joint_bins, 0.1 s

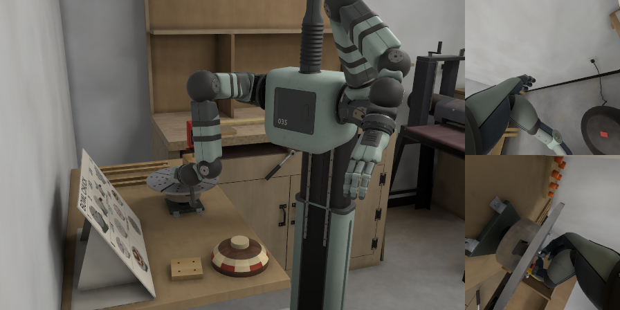R joints 105 -11 12 106 70 -41 38, 275 -312 115, -85 -29 -44, 32 -95 0, 0, tips 15 31 90, 16 44 91, 6 36 58, -8 35 51. L joints 159 -13 -51 131 -41 -4 -12, 416 352 318, -1 1 -100, -98 -18 0, 81, tips 13 31 88, 18 -110 90, 4 -111 90, -11 -111 88. Torso joints 819. Base. Camera 1191 690 654, -71 -63 -32, -66 75 1

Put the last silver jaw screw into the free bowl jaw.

128 128 128 128 128 128 128 0 128 128 128 128 128 128 128 128 128 128 128 128 128 128 128 128 128 128 128 255 128 128 128 128 128 128 128 128 128 128 128 128 128 128 128 128
